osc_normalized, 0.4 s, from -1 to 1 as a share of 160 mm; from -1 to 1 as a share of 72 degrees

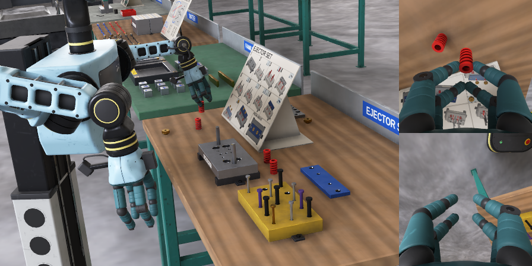R 269 -450 1021, 14 0 -99, 0 100 0, 22, tips 19 -19 131, 19 19 131, -19 19 131, -19 -20 131. L 271 642 913, 33 -2 -94, 7 100 1, 15, tips 19 17 130, 19 -15 130, -19 -6 128, -19 6 128. Base. Camera 521 -1387 1521, -13 93 -34, 99 11 -8

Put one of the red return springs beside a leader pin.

[-0.001, -0.002, -0.001, 0.000, 0.000, 0.000, 0.60, 0.000, 0.000, 0.000, 0.000, 0.000, 0.000, 0.000, 0.000, 0.000, 0.000, 0.000, 0.000, 0.183, -0.606, 0.252, 0.006, 0.026, -0.202, 0.99, 0.000, 0.000, 0.000, 0.000, 0.000, 0.000, 0.000, 0.000, 0.000, 0.000, 0.000, 0.000, 0.000, 0.000, 0.000]
